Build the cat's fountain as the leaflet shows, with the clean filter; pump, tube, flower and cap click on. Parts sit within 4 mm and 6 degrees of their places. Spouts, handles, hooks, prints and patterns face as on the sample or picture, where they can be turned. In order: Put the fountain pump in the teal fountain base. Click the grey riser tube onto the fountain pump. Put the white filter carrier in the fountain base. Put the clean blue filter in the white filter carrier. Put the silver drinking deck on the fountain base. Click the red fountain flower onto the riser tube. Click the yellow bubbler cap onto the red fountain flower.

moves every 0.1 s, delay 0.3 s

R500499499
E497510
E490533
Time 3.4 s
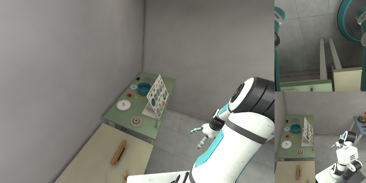C540 R619687347500600500400500492158t500410647i585472647m553573647r447573647l415472647e576547298 E496540

E483560
E478575
E480568
hold
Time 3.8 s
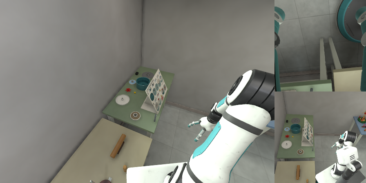C544 R616686351500600500401500490158t500410647i585472647m553573647r447573647l415472647e574545300 E495544

hold
hold
hold
hold
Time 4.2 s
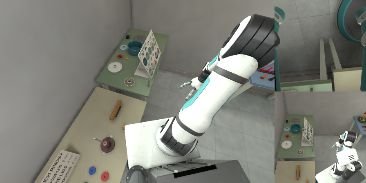C559 R607681363500600500402500482158t500410647i585472647m553573647r447573647l415472647e568540309 E490559

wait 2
R504499501t500502500i498501500m499498500r501498500l502501500
R509499504t500506500i494502500m497495500r503495500l506502500
R516500508t500509500i492503500m495493500r505493500l508503500
R520500511t500510500i491503500m494492500r506492500l509503500
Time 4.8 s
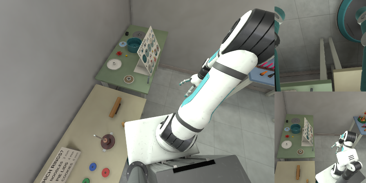C560 R606681364500600500402500482158t500410647i585472647m553573647r447573647l415472647e568540310 E490560

R517499510t500509500i491503500m494492500r506492500l509503500
R511499506t500507500i490503500m494492500r506492500l510503500
R505499501t500505500i490503500m494491500r506491500l510503500
Rt500505500i490503500m493491500r507491500l510503500
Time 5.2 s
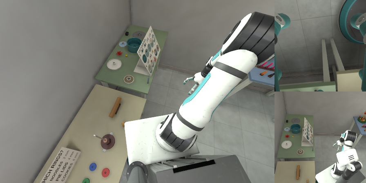C560 R613681368500600500402500482141t500421647i575476647m546564647r454564647l425476647e571543312 E490560

R500499499t500506500i490503500m493491500r507491500l510503500
Rt500507500i490503500m494491500r506491500l510503500
Rt500508500i489503500m494491500r506491500l510503500
Rt500509500i489504500m493491500r507491500l511504500
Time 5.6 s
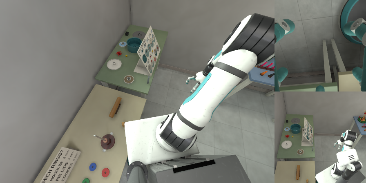C560 R616681369500600500402500482119t500429647i563479647m539553647r461553647l437479647e573544313 E490560

Rt500509500i489504500m493491500r507491500l511504500 B501499501
Rt500509500i489504500m493491500r507491500l511504500 B502497502
Rt500508500i489504500m493491500r507491500l511504500 B505493505
Rt500509500i489504500m493490500r507490500l511504500 B508489508
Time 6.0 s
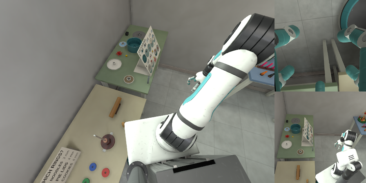C560 R616681369500600500402500482094t500439647i551483647m531543647r469543647l449483647e573544313 E490560

Rt500510500i489504500m493490500r507490500l511504500 B511485510
Rt500511500i489503500m493490500r507490500l511503500 B513482512
Rt500511499i489503499m493490499r507490499l512503499 B515479515
Rt500511499i488503499m493490499r507490499l512503499 B518475518
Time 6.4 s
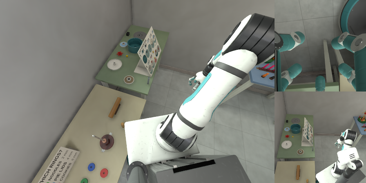C560 R616681369500600500402500482069t500450647i538488647m523532647r477532647l462488647e573544313 E490560

Rt500511500i494502500m496495500r504495500l506502500 B521472520
Rt500511500i495502500m497496500r503496500l505502500 B523469522
Rt500511500i496501500l503501500 B525466524
Rt500503499i495502498m497496498r503496498l505502498 B527463526
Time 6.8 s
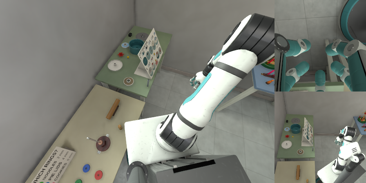C560 R616680369500600500402500482041t500464646i525492647m515520647r485520647l475492647e572544312 E490560

Rt500510495i483506491m489486491r510486491l518506491 B530460528
Rt500502500i500501500m500500501r500500501l501500500 B532457531
R500500500t500502501i504499502m503504502r497504502 B533455532
Rt500500503 B535453534
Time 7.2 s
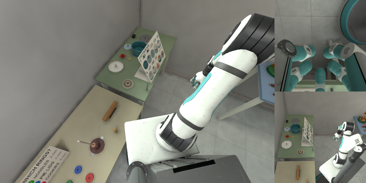C560 R616681369500600500402500482027t500475646i519494646m512516646r488516646l481494646e572544311 E490560

Rt500505498i493502497m496494496r504494496l506502497 B537451535
Rt500500501i501499501m501501501r499501501l498500501 B539449537
Rt500499500 B540448538
Rt500498501 B541446539
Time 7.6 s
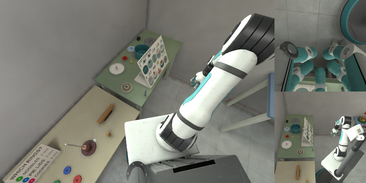C560 R616681369500600500402500482025t500478646i519494646m512517646r488517646l481494646e571544311 E490560

Rr499502501 B542444539
B543443540
Ri501500500 B544443542
B544442542
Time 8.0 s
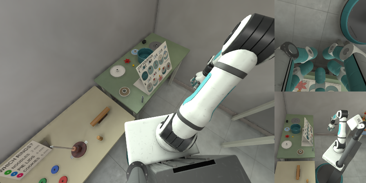C560 R616681369500600500402500482026t500479646i519494646m512517647r488517647l480494647e571544310 E490560

B545442542
B545441542
B545441543
B544442542
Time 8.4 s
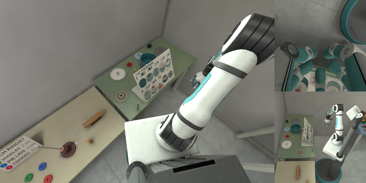C560 R616681369500600500402500482026t500479646i520494646m512517647r488517647l480494647e571544310 E490560

B544442542
B544442541
B544443541
B542445540
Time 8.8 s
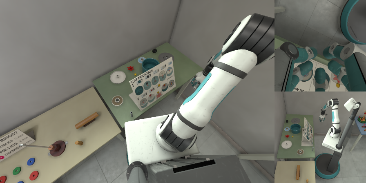C560 R615681369500600500402500482026t500479646i520494646m512517647r488517647l480494647e571544310 E490560

B541446539
B540447538
B539449537
B537451536
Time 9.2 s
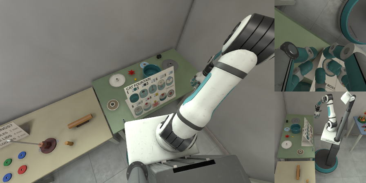C560 R615681369500600500402500482026t500479646i520494646m512517647r488517647l480494647e571544310 E490560

B536453534
B534455532
B532457530
B529459529
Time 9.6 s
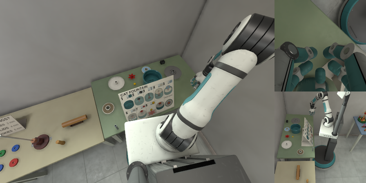C560 R615681369500600500402500482026t500479646i520494646m512517647r488517647l480494647e571544310 E490560

B527462527
B526466525
B524469522
B521472520
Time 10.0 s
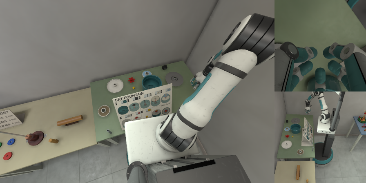C560 R615681369500600500402500482026t500479646i520494646m512517647r488517647l480494647e571544311 E490560

B518475518
B516478516
B513481513
B510485510
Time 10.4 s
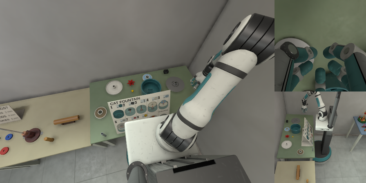C560 R615681369500600500402500482026t500479646i520494646m512517647r488517647l480494647e572544311 E490560

B508489508
B506492506
hold
hold
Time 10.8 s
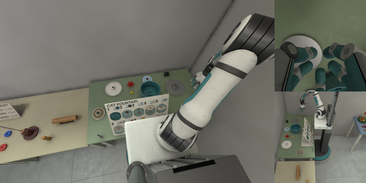C560 R615681369500600500402500482026t500479646i520494646m512517647r488517647l480494647e572544312 E490560

hold
hold
hold
R496503506500501500500
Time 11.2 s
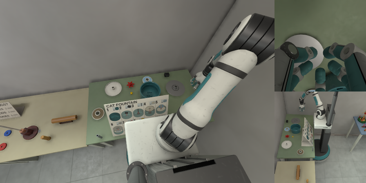C560 R615681369500600500402500482026t500479646i520494646m512517647r488517647l480494647e573544313 E490560

R492506514500502500500
R486512526500503500500
R481517536500504500500
R478519541500504500500
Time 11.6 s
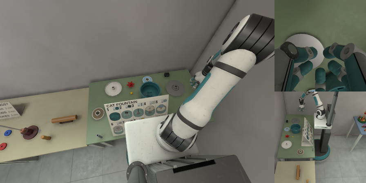C560 R614682371500600500401500483026t500479646i520494646m512517647r488517647l480494647e573545314 E490560

R478519542501504500500
R478520542501504500500
R478520542501504500500
R478520542501504500500
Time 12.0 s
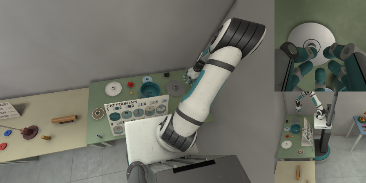C560 R606690387500600499401500488026t500479646i520494646m512517647r488517647l480494647e572552324 E490560

R478520542501505500500
R478520542501505500500
R478520542501504500500
R478520542501504500500
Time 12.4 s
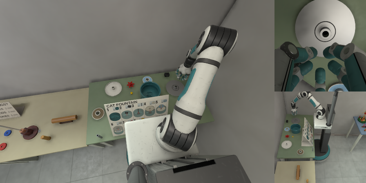C560 R596699406500600499400500495026t500479646i520494646m512517647r488517647l480494647e569563337 E490560

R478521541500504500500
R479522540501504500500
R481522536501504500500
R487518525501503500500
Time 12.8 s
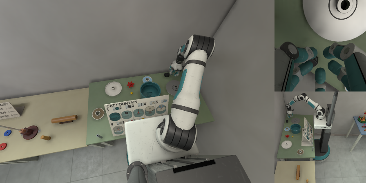C560 R587708425500600499400500502026t500479646i520494646m512517647r488517647l480494647e565579348 E490560

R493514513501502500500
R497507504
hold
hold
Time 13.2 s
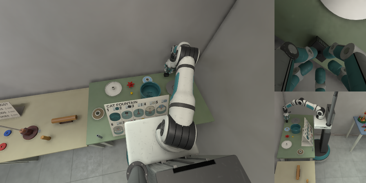C560 R580718438500600499400500507026t500479646i520494646m512517647r488517647l480494647e561597355 E490560

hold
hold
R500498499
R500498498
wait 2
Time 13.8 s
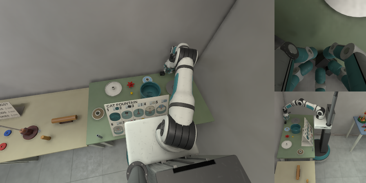C560 R579719439500600500400500507026t500479646i520494646m512517647r488517647l480494647e561600356 E490560

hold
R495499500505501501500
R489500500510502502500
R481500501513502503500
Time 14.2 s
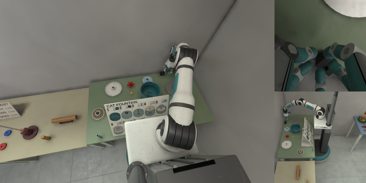C560 R579719439500600500400500507026t500479646i520494646m512517647r488517647l480494647e561599356 E490560

R475501501515502503500
R478501501514502503500
R486500500511502502500
R494499500506501501500
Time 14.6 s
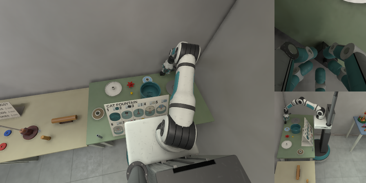C560 R573719440497599515401495509026t500479646i520494646m512517647r488517647l480494647e559592355 E490560

hold
hold
hold
R500505501t500503500i497501500m498497500r502497500l504501500
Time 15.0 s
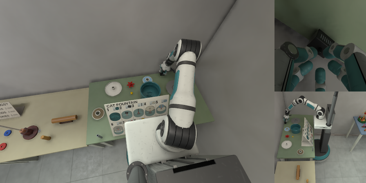C560 R567720441495596528401492511026t500479646i520494646m512517647r488517647l480494647e557586353 E490560

R500512503t500504500i495501500m497496500r503496500l505501500
R500514504t500504500m497495500r503495500l505501500
R500513504t500504501i495502500m496495500r503495500l505502500
R500507502t500504501i495502500m496495500r503495500l505502500
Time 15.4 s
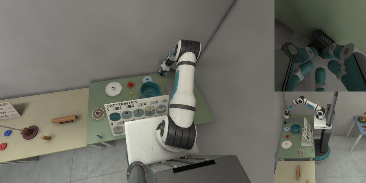C560 R568721442495596528401491511023t500480646i519494647m512516647r489516647l481494647e557587354 E490560

Rt500505500i495502500m496495500r504495500l506502500
Rt500506499i495502500m496495499r504495499l506502499
Rt500506500i495502500m495494501r504494500l506502500
Ri499500499m497495501r504494501l502501499
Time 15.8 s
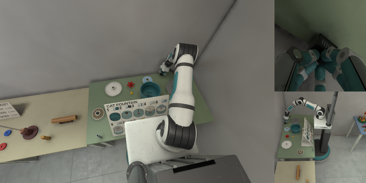C560 R567726443495596528401491511011t500485647i513496647m508511647r492511647l487496647e558593355 E490560

Rt500504497i494502496m496494495r504494496l507502496
Rt500507494i489503493m493490490r507491491l511504492
R499499496t500510493i487504492m491488488r509489488l514505491
R498495491r508490491l513504492
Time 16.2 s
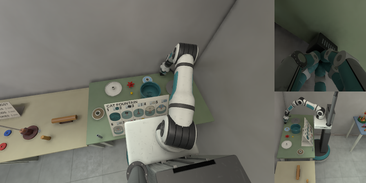C560 R567726444495596528401491511005t500488649i512496648m506508650r494508650l489496648e558593356 E490560

R497495486t500509495l512504493
R497497483
R497501485
R498502489
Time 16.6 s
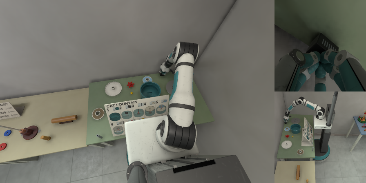C560 R567725441495596528401491511004t500489647i510497646m506508647r495508647l491497647e557591355 E490560

R499502494
hold
hold
Rt500505497i494501497m496494496r504494496l506502496
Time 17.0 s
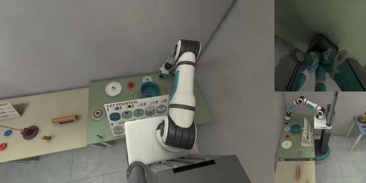C560 R566726436495596528401491511004t500489647i510497646m506508647r495508647l491497647e557587354 E490560

Rt500499500i499500500m500499500r500499500l501500500
Ri501500500m500501500r500501500l500499500
Rl499499500
Rt500499499i501500499m500500499r500501499
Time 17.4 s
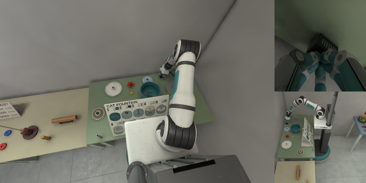C560 R566726436495596528401491511005t500488647i510497646m506508647r494508647l490497647e557587354 E490560

Rm501501499r499501499l499499499
Rt500495500i505498500m503504500r497504500l495498500
Rt500497500i506498500m504505499r496504499l494498499
Ri503499500r497503500l496499500
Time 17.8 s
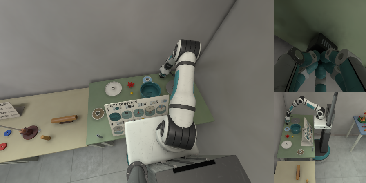C560 R566726436495596528401491511008t500486647i512497646m507509648r494510647l489496647e557587354 E490560

Rm501502500
hold
hold
R500499500498500500500
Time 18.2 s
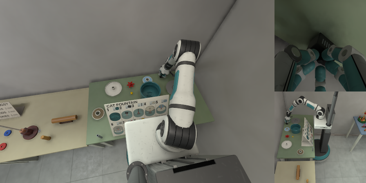C560 R566726436495596528401491511017t500483646i516495646m510514646r491513646l484494646e557587354 E490560

R499499501494500499500
R499500501489500498500
R499501501486500498500
R499500502486500497500
R499499502487500497500
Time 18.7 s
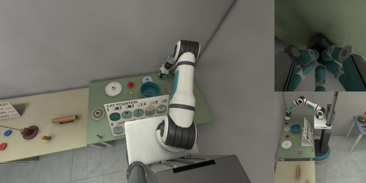C560 R566726436495597524401492511018t500483646i516495646m510514647r490514647l484494647e557589354 E490560

R500499500491500498500
R500499499496500499500
R500499499
hold
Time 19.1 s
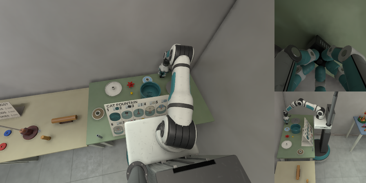C560 R565727436499600503401499512018t500483646i516495646m510514647r490514647l484494647e554598357 E490560

hold
R501499499t500503500i498500501m498496500r502497500l503501500
R501499499501500501500t500505500i496501501m497495500r503496500l505502500
R501499499i496501500m497495499r503495499
Rt500505500i494502499m496495499r503495499l505502499
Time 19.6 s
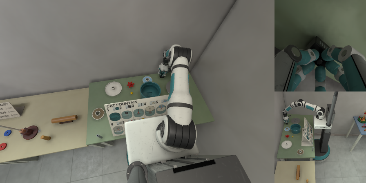C560 R565727436500600500401500512018t500483646i516495646m510514647r490514647l484494647e554600357 E490560

Rt500505500i494502500m496495500r503496500l505502500
Rt500500499m499499500r503496500l505502500
Rt500499499i499500499r500500499l506502500
Rt500506497i493502495m495493495r504494496l507502496
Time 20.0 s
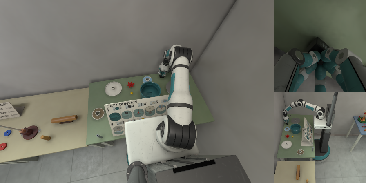C560 R566727436499600501401499512008t500488647i513496647m507510647r493510647l488496647e554599357 E490560

R500499498t500513494i484505489m489485489r510487489l515505489
R500492498t500515493i480506487m487482487r512484488l518506486
R500482498i481506488
R497468495l517505488
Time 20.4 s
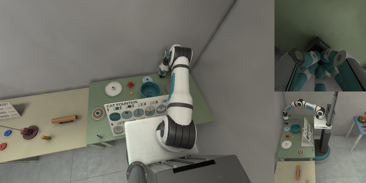C560 R566726436499600501401499512006t500488647i511496647m507509648r493509647l490497648e554599357 E490560

R493457488500501500500t500513492
R487456479500502500500t500514491m487482486r512484487l518506487
R481462471499502500500t500516490i479507486m486480484r513482485l520507486
R477470465499502500500t500517489i477507484m485478482r514480483l522507484
